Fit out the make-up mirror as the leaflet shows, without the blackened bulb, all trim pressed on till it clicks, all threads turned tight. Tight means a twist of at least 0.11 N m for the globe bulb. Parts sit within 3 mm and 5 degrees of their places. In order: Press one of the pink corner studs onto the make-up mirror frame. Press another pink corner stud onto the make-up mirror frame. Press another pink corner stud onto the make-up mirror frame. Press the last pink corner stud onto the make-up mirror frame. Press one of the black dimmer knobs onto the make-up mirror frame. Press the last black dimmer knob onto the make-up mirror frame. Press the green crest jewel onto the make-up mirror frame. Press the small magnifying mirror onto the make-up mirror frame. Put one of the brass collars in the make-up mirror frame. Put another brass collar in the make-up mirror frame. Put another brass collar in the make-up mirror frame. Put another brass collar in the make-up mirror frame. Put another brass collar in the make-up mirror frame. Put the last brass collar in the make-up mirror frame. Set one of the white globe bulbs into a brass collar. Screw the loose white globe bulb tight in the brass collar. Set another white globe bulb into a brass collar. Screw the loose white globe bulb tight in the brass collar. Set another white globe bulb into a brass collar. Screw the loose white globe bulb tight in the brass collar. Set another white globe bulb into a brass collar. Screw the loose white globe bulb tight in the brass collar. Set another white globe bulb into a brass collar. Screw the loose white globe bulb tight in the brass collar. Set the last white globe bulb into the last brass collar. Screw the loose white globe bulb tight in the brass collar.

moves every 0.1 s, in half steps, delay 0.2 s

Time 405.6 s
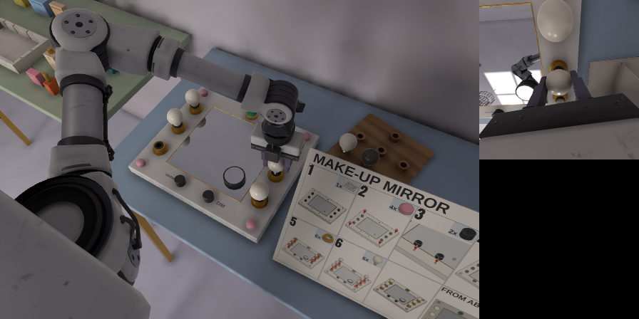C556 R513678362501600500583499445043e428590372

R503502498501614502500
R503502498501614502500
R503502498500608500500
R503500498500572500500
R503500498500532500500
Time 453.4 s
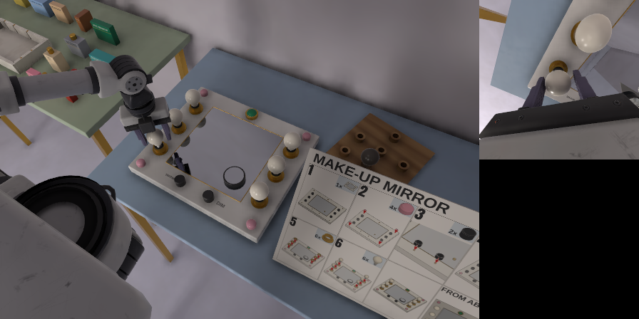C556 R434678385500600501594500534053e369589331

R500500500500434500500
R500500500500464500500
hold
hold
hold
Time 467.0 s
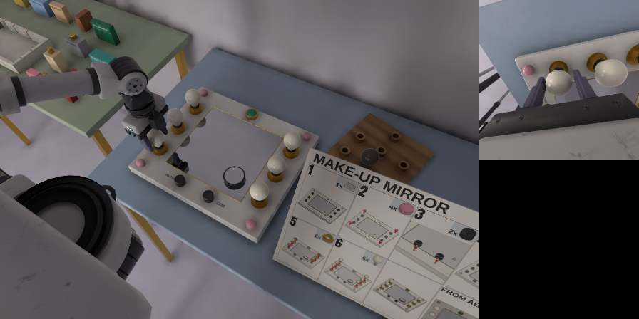C556 R434679386500600501549499587054e369589331

R500500500500502500487
R500500500500504500500
R500500500500514500500
R500500500500530500500
R501500502500552500500
R501500502500572500500
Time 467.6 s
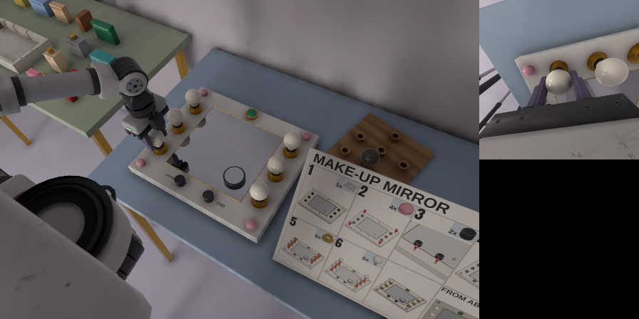C556 R434679385500600501554500584044e369589331

R501500502500592500496
R501500502500608500500
R501500502500614500500
R501500502501614502500
R501500502501614502500
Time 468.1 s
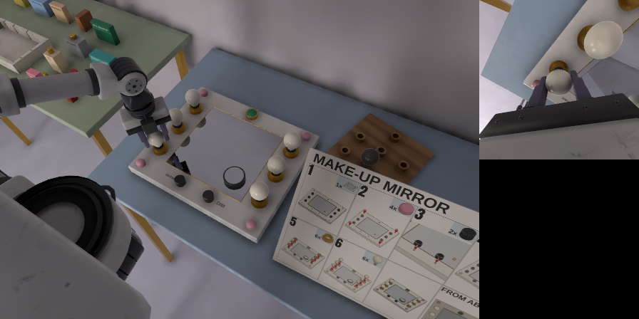C556 R434680385501600500595499530043e369590331

R501500502501616502500e498512501
R501500502500616500500
R502500503500614500500
R503500501501614502500
R503500501501616502500
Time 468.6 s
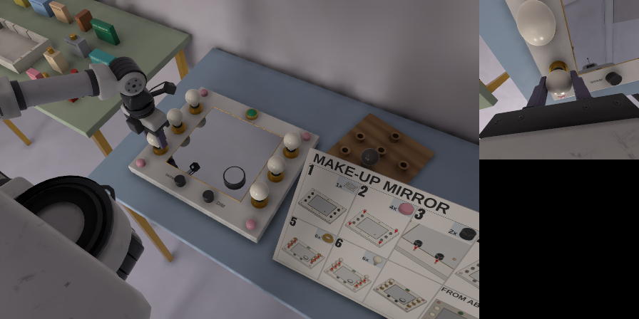C556 R434680385501600500574499433043e368593330

R503500501500616500500
R503500501500614500500
R503500501500614500500
R503500501500616500500
R503500501500616500500
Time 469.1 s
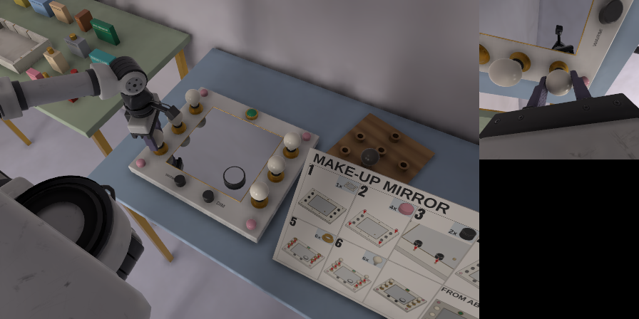C556 R434680386500600499470499405043e368594331

R502500499500616500500e497512499
R502500499500614500500
R502500499499608503500
R502500499499572503500
R502500499500532500500
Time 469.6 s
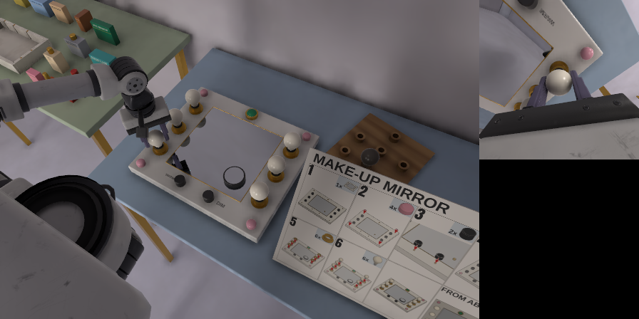C556 R434680386500600500405500468043e367595331

R502500499500510500500
hold
hold
R501500502500502500536
hold
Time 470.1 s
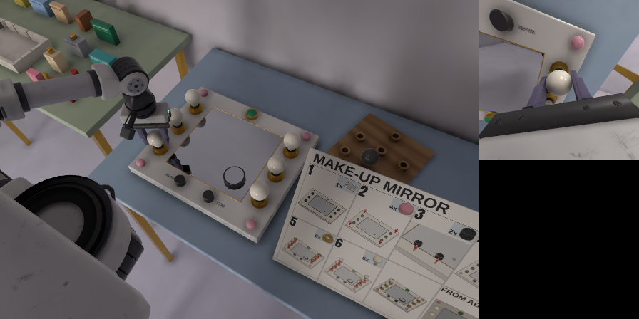C556 R434680385499600500400499501044e368595331

hold
hold
hold
hold
R499500498
hold
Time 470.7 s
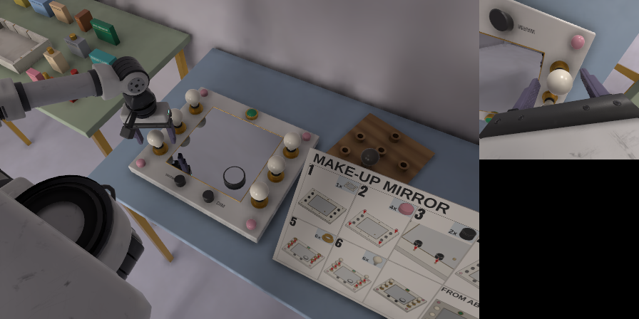C556 R434680386499600500400499502080e368595331

R500494500
R500482500
R500462500
R501440497
R501422490
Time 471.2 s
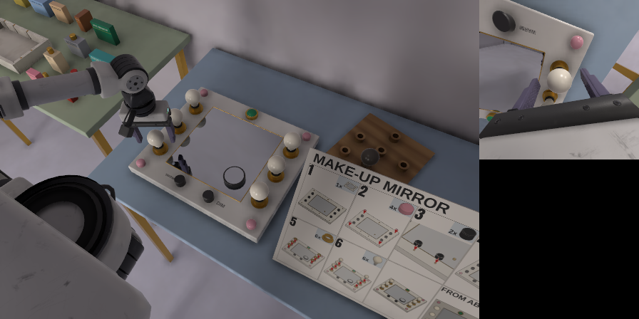C556 R434677386499600500400499502080e368594331

R502408480
R504406472
R504410465
R504424465e493476466
R503440470e489504479
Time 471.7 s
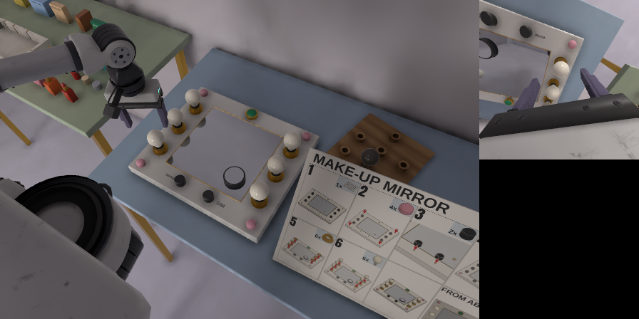C556 R435653380499600500400499501080e367581322

R502458480e489516490
R502476487
R500488493
hold
hold
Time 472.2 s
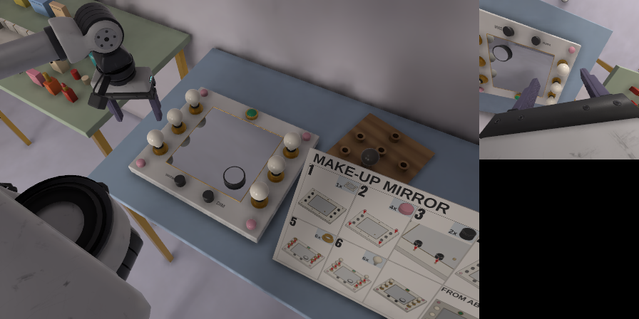C556 R435643375499600500400499501080e365581319

hold
hold
hold
hold
hold
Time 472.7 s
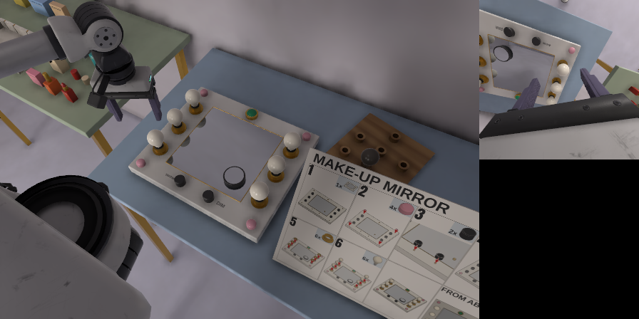C556 R435642375499600500400499501080e365581319

hold
hold
hold
hold
hold
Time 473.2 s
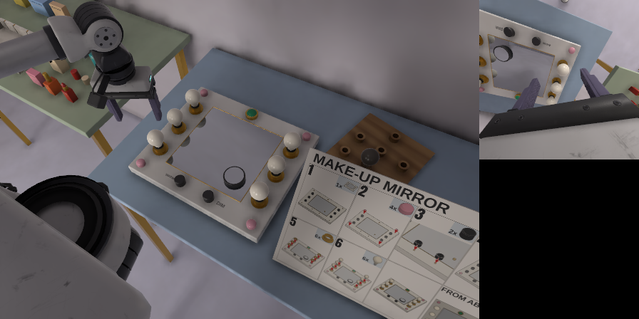C556 R435642375499600500400499501080e365581319

done
